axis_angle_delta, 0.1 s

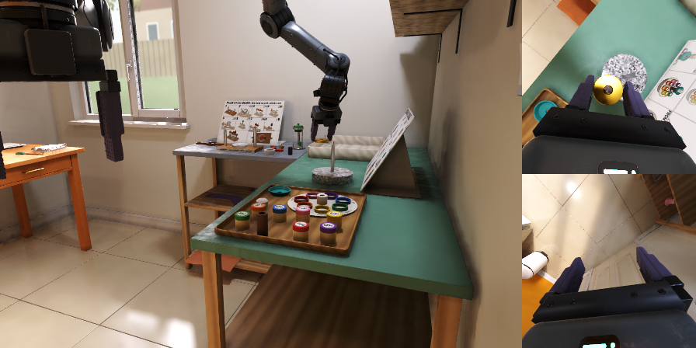R 442 -400 306, 0 0 -100, 0 100 0, 94. L 22 517 180, -42 27 -87, 55 84 0, 53. Base. Camera 834 -465 374, -74 62 -26, 65 76 -2

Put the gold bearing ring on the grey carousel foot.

right position: 0.0 0.0 0.0
left position: -0.2 4.0 1.2; rotation: 0.09 -0.03 -1.00 5.0; gripper: 4.3
base: 0.0 0.0 0.0
